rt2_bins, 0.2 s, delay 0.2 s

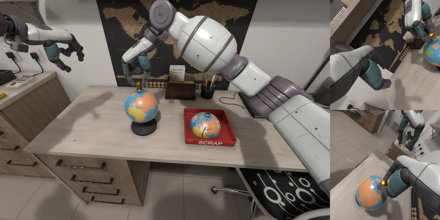R 781 2 264, 0 -2 -100, 17 99 -2, 11, tips 21 36 153, 23 79 155, 9 56 78. L 839 243 341, 43 1 -90, -71 62 -33, 27, tips 21 -25 153, 22 -91 155, 8 -54 93. Base. Camera 252 -15 529, 76 -14 -63, -18 -98 0

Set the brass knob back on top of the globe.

0 128 128 125 128 128 128 255 128 128 128 128 128 128 128 128 128 128 128 128 128 128 128 198 128 128 128 128 128 128 128 128 128 128 128 128
